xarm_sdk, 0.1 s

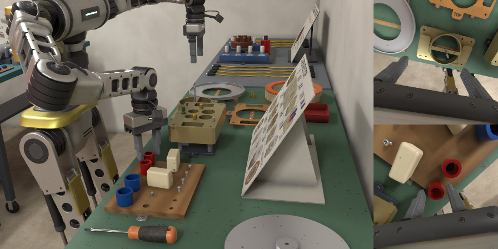R 324 -174 49, 0 0 -100, -59 -80 0, 44. L 355 323 213, 0 0 -100, 2 -100 0, 110. Base. Camera 693 -1163 529, -24 90 -36, 97 24 -4
right.set_servo_cartesian([324.0, -174.2, 48.8, -179.9, -0.2, -36.4])
right.set_gripper_position(344)
left.set_servo_cartesian([354.6, 322.6, 212.7, -179.9, -0.3, 1.1])
left.set_gripper_position(850)
base.move(0.0, 0.0, 0.0)

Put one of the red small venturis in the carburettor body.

right.set_servo_cartesian([324.1, -174.3, 48.8, -179.9, -0.2, -36.5])
right.set_gripper_position(305)
